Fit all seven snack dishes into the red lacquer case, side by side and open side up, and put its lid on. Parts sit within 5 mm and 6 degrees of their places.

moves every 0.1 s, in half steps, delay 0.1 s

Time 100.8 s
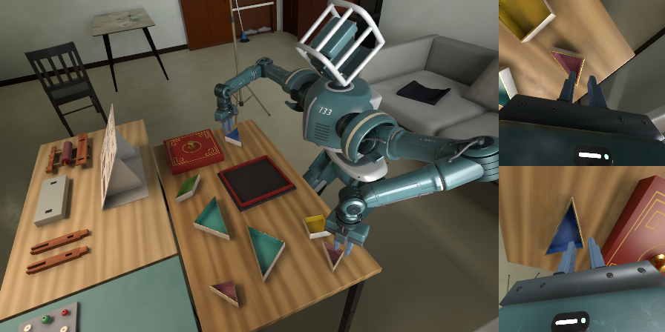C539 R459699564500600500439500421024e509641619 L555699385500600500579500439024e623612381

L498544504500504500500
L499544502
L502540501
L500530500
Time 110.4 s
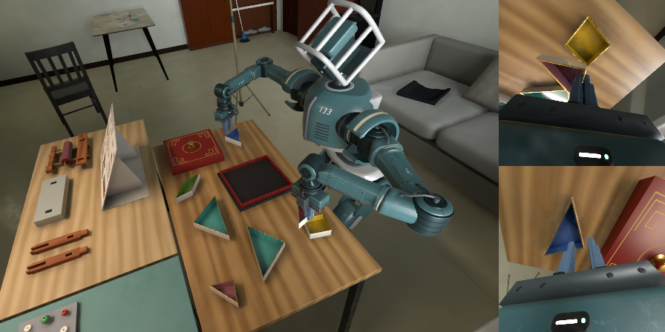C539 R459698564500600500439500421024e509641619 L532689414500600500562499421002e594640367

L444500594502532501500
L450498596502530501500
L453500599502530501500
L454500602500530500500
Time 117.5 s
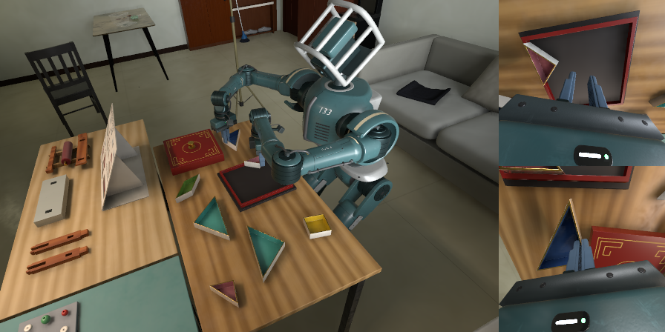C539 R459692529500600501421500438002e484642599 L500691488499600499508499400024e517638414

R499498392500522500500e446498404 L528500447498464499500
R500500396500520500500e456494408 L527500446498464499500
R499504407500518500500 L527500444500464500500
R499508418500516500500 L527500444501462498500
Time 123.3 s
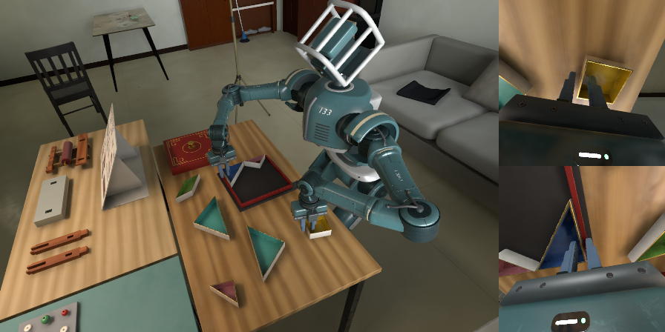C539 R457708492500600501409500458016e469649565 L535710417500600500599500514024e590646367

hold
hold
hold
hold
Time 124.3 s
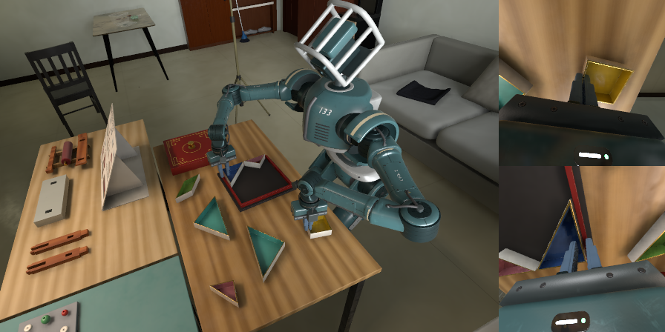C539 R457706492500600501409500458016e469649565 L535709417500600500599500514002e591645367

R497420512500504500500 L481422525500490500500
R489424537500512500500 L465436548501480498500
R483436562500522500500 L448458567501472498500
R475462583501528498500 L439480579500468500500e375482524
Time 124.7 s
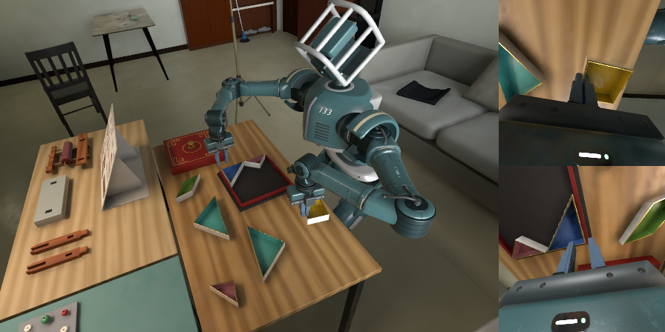C539 R456691495499600500407500462024e469642568 L531694423500600500598500522002e582640367

R473484593501532498500 L437492584500466500500e373488536
R473498597500534500500 L437498584500466500500e380496546
R470500598500534500500 L437500584500464500500e387498555
R471502596500534500500 L440502583500464500500e400496558
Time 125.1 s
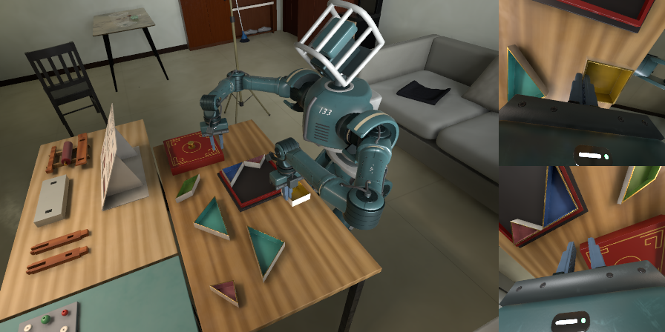C539 R451685514500600500401500484024e475640584 L518691440500600500589500545002e555638374

R472502594500534500500 L438502583502466501500e407498568
R476506585500530500500 L437500584502466501500e417496570
R479510571500524500500 L437498584500464500500
R487518549500516500500 L438500583500464500500
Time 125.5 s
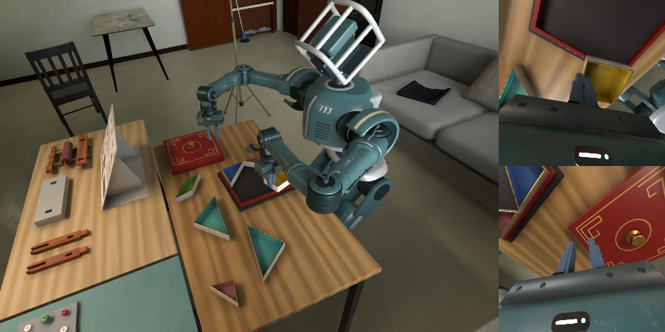C539 R445686534500600500400500508024e483640598 L505692458500600500575500566002e535637388

R491514527500510500500 L435498584500464500500
R496512509 L438500583502466501500
L439502581502466501500
R500500500 L445504570500470500500
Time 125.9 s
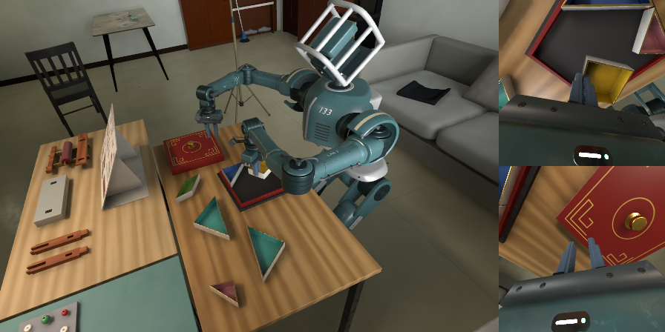C539 R443689541500600500401500517024e486641601 L492692476501600500555500584002e521637406

L454510559500476500500
L468516541501482503500
R500500500 L482518523501490503500
L492512508
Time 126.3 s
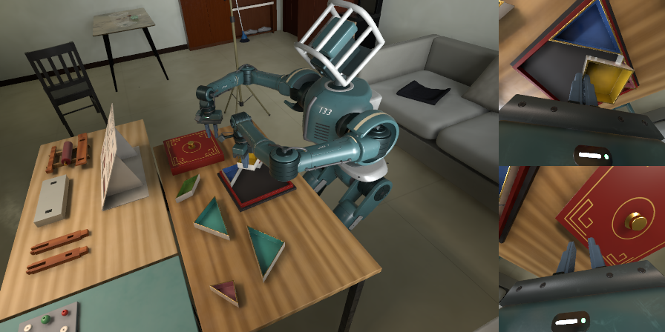C539 R443689541500600500401500517024e486641601 L482694489500600500538500592002e514638420

L497504501500498500500
hold
hold
hold
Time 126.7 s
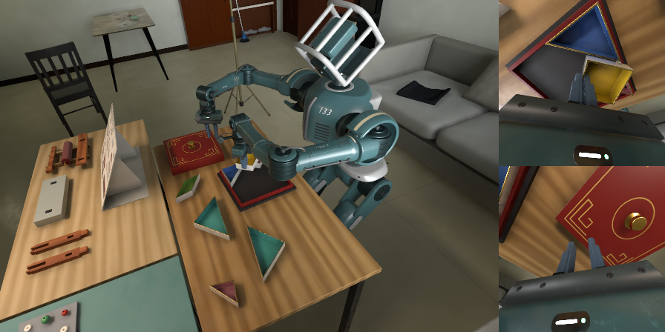C539 R443689541500600500401500517024e486641601 L481695490500600500536500593002e514639422

L503508497
L509516495499500502500
L506520496
L503520499
L501522498
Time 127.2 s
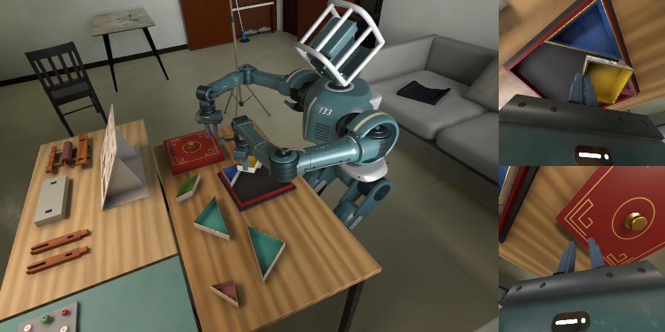C539 R443689541500600500401500517024e486641601 L482698490499600499536501593002e514640421

L501526498
L500528500
L499526502
L499518502
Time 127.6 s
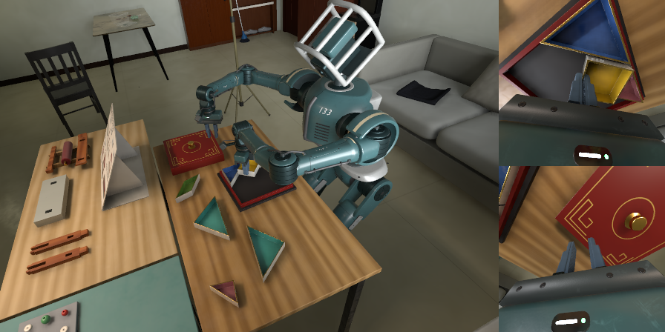C539 R443689541500600500401500517024e486641601 L482703489499600500536501593002e514643421

L499512502
L498508504
L498508504
hold
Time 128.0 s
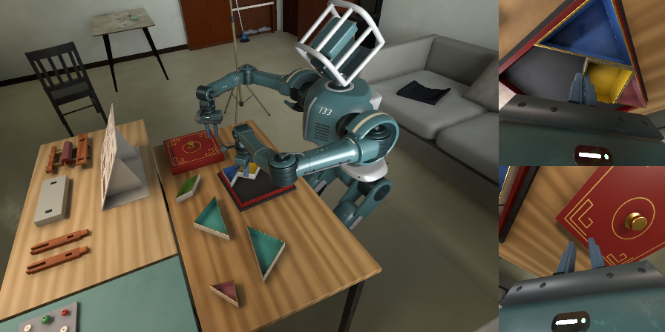C539 R443689541500600500401500517024e486641601 L482707490499600500536501593002e514645422

L500502500
hold
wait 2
L500504500500498500514
hold
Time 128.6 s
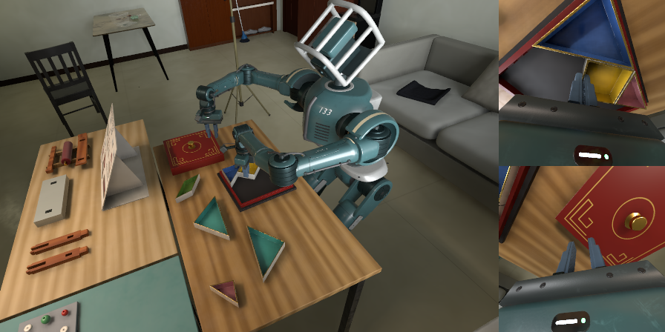C539 R443689541500600500401500517024e486641601 L482707490499600500536501593002e514645422

hold
hold
hold
hold
R496500490 L500486500
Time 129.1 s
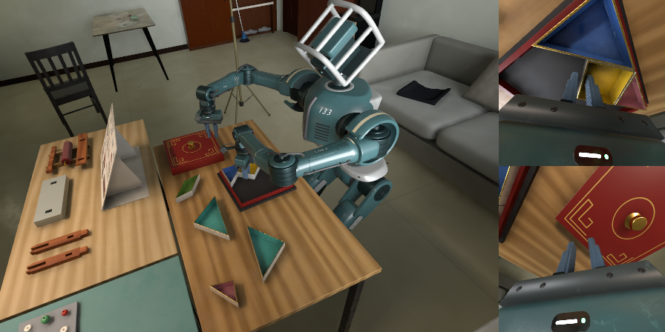C539 R443689541500600500401500517024e486641601 L482708490499600500535501593016e514645422

R491502470 L500464500
R485504446 L498440495500502500508
R480504429 L498424484500504500500
R475504414 L496430457500510500500
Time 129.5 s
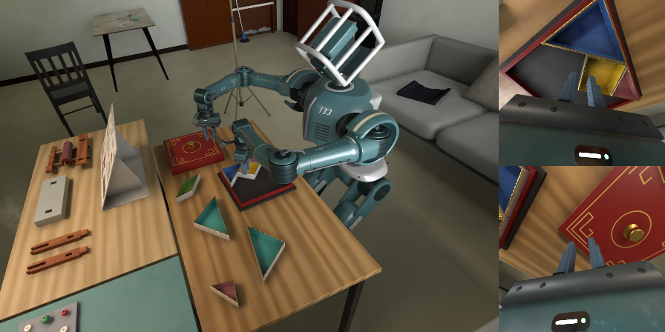C539 R440690533500600500401500517024e483642597 L482699489499600500536501593024e514642421

R473506407 L496462420500518500500
R471506402 L495488396501524498500
R471506402 L493500391500524500500
R470506404e469492407 L492502393500524500500
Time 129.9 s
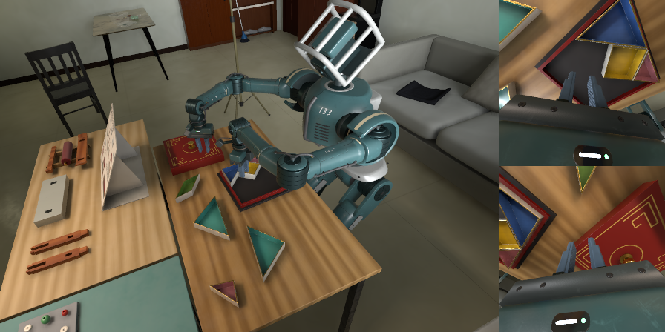C539 R434691513501600500401501517024e473642580 L481691472499600500549500587024e519637409

R470506405 L493502391498524499500
R470504404 L493500391498524499500
R472506404 L493500391500524500500
R474512411 L494500389500526500500
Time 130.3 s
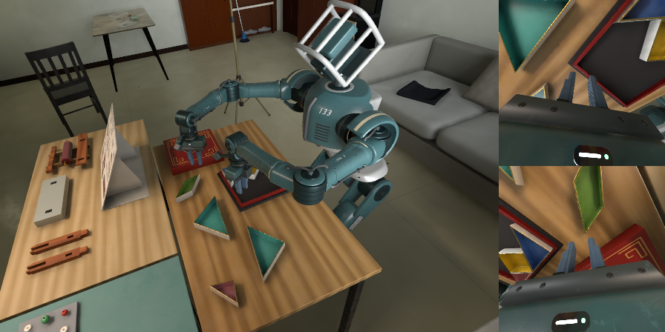C539 R428692492501600500401501517024e468641559 L479691449499600500563501577024e529638395

R478520426 L494502389500526500500
R485526448 L493502391498524499500
R491526470 L492502393498524499500
R495522487 L493500391500524500500e541494469
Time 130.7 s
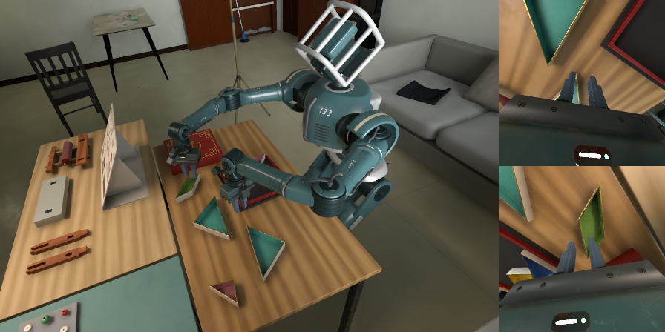C539 R424696478500600500401500517024e468643540 L477691426500600500576500565024e539639384

L494500389500524500500
L494500389499526502500
L495502392497526501500
L493500391497526501500
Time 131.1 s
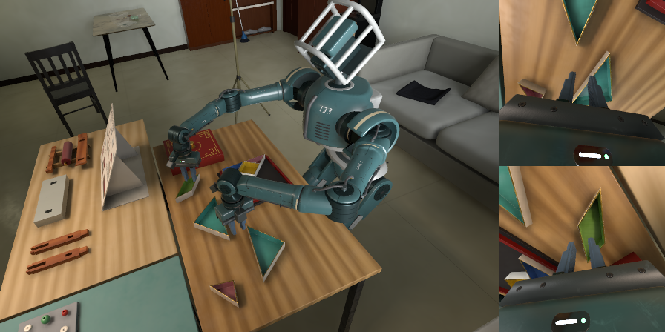C539 R424699477500600500401500517024e468643538 L475691403500600500587500549024e547638379

L495500392500524500500
L494500389500524500500
L494502394500526500500
L494510400497524501500
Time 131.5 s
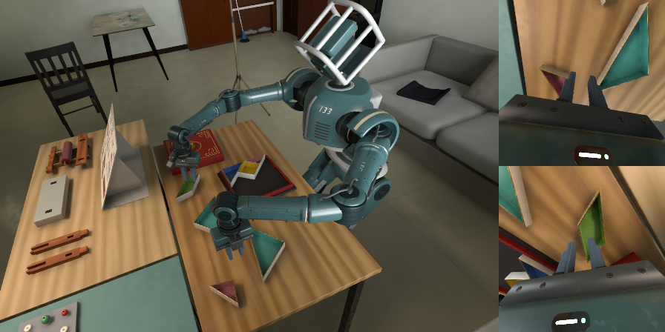C539 R424698477500600500401500517024e468643538 L473691380500600501594500533024e549639377

L496522416497520501500
L496530442498514499500
L497532471
L498526488
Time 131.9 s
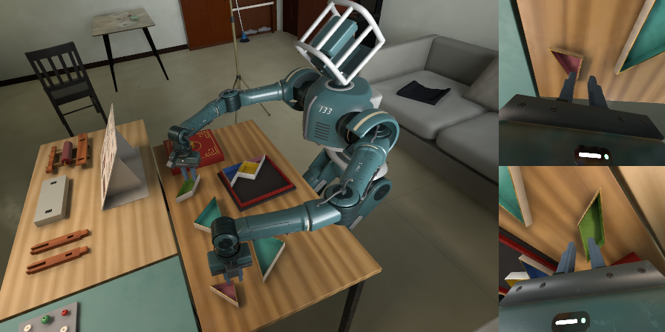C539 R424698477500600500401500517024e468643538 L472696364501600501598499521024e546641379

L502514496499502502500
L500502500
hold
hold
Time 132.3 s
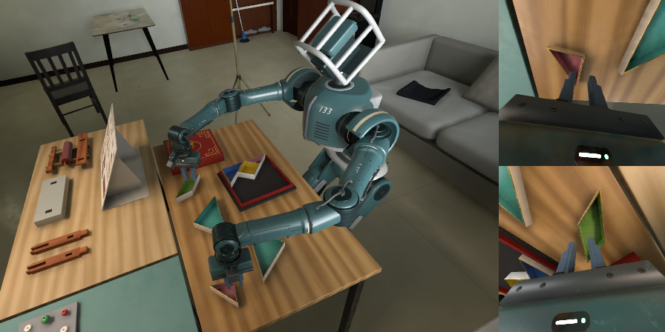C539 R424698477500600500401500517024e468643538 L472699363500600500598500520024e546642379

hold
R502518501
R503536503
R505546504
R501544503
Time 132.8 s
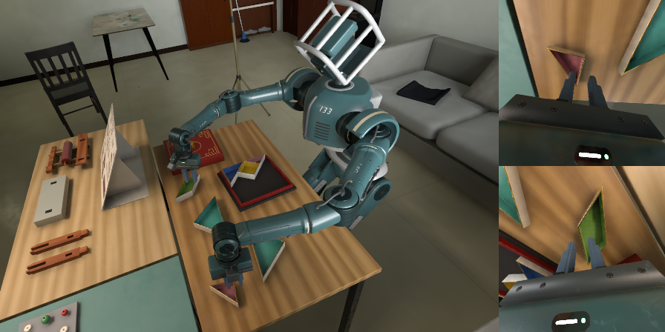C539 R424702478500600500401500517024e468645538 L472699363500600500598500520024e546642379

R500538500
R500530500
R500516500
hold
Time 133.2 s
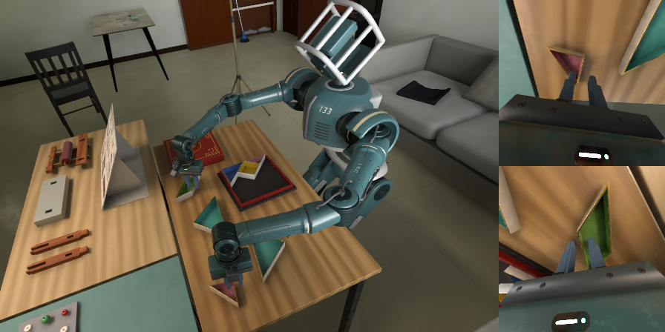C539 R424710478500600500401500517024e469649538 L472699363500600500598500520024e546642379

hold
R500500500500502500476
hold
R500500500500500500500
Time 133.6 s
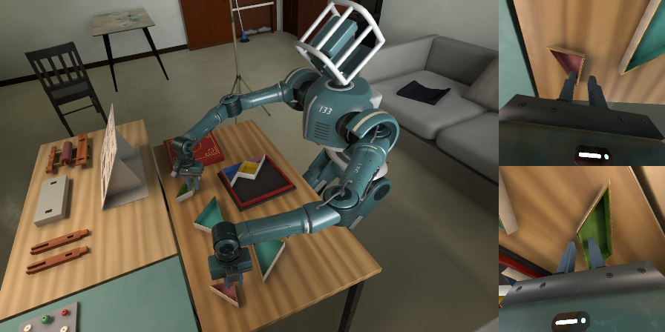C539 R424711478500600500401500517020e469649538 L472699363500600500598500520024e546642379

hold
hold
hold
hold
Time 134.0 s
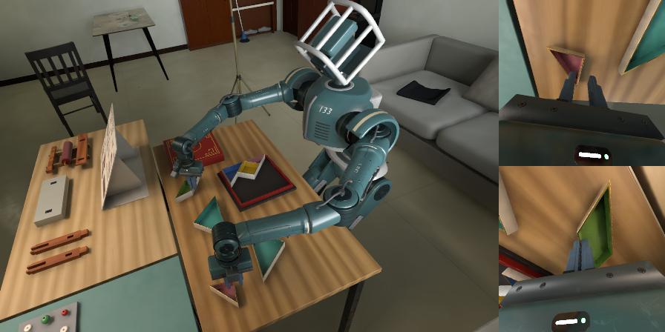C539 R424711478500600500401500517002e469649538 L472699363500600500598500520024e546642379

hold
R500478500
R503454499
R513432499500496500500
R529424497500490500500
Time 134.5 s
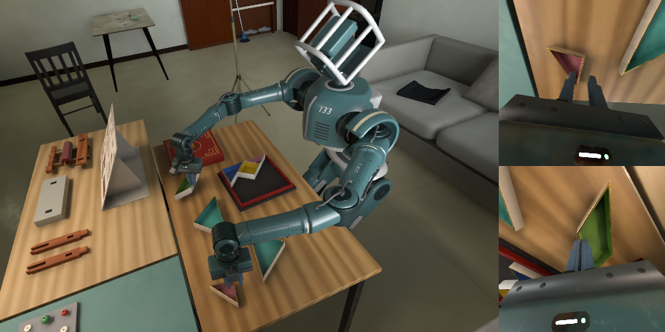C539 R425705478500600500401500517002e468647539 L472699363500600500598500520024e546642379

R556436495500482500500
R580458494500474500500
R596480494500470500500
R600494494501468498500
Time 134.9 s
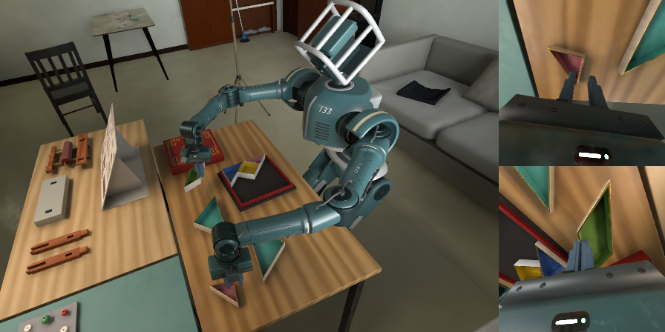C539 R438693477499600500400499502002e467641545 L472699363500600500598500520024e546642379

R605500491501468498500
R605500491501468498500
R603502492500468500500
R598502493500470500500
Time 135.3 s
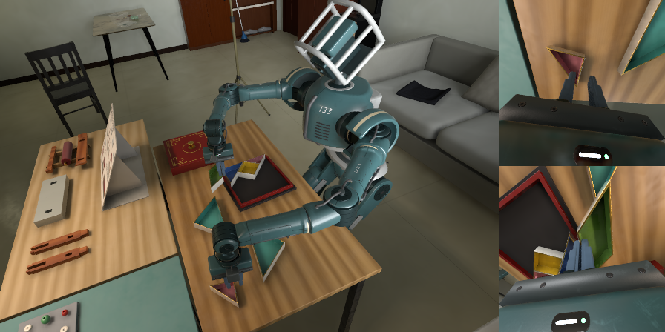C539 R460693475500600500402500478002e467642550 L472699363500600500598500520024e546642379

R589506493501472498500
R574510494501476498500
R550516495501484498500
R528516496500492500500
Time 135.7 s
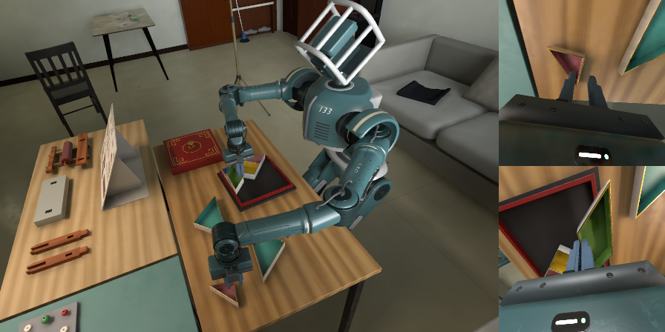C539 R477694474500600500408500460002e467643549 L472699363500600500598500520024e546642379

R512512498
hold
hold
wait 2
R500506500
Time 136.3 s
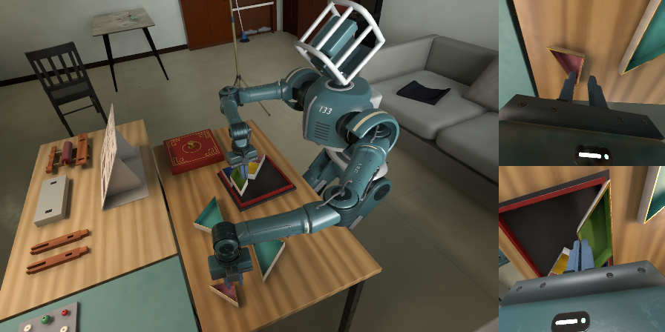C539 R480696474500600500409500458002e467644548 L472699363500600500598500520024e546642379

R498516499
R498520499
R498518499
R500522500
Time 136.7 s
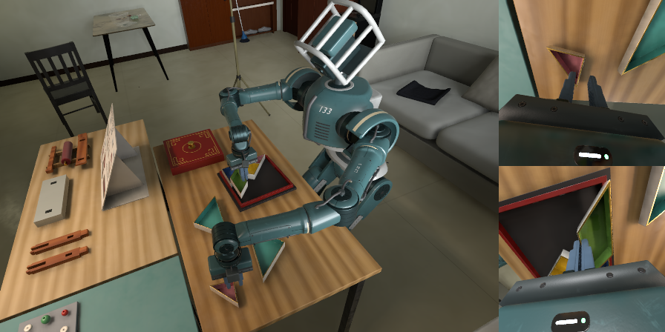C539 R479700473500600500409500458002e467645548 L472699363500600500598500520024e546642379

R500526500
R500526500
R500524500
R500518500
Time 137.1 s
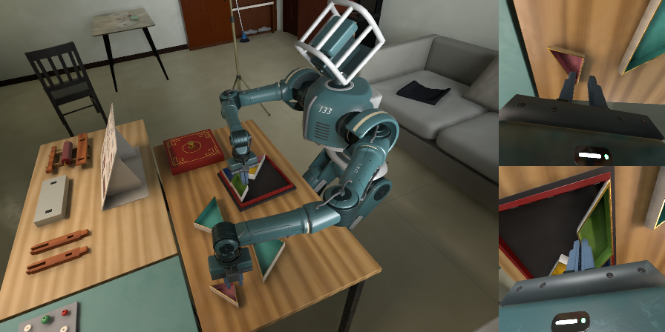C539 R479706474500600500409500458002e468649548 L472699363500600500598500520024e546642379

R498514499
R498508499
R498506499
hold
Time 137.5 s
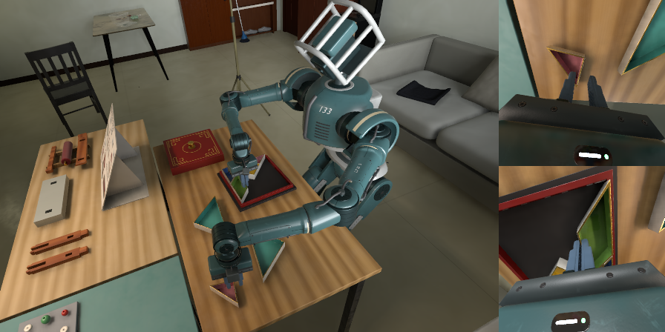C539 R479708473500600500409500458002e468650548 L472699363500600500598500520024e546642379

R499504502
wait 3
L495516502500502500500
R498506504501500498514 L492532503500504500500
L495542502
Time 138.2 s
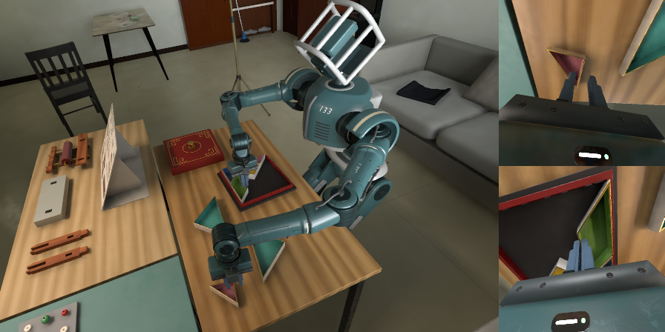C539 R479708473500600500409500458004e468650548 L471701364500600500598500519024e546643379

R499502502500500500500 L497544501498502499500
L500536500
L500526500
L500514500
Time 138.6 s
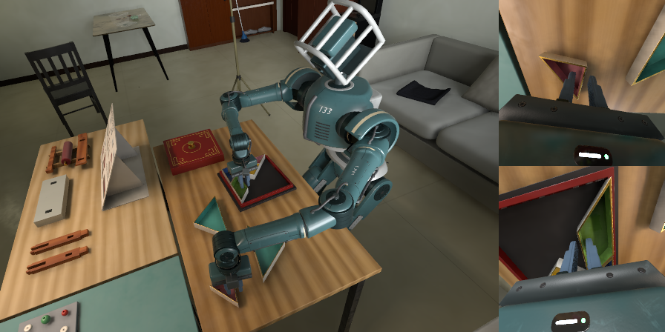C539 R479709474500600500409500458016e468650548 L471709364500600500598500518024e544646381

hold
hold
L500500500500500500476
hold
hold
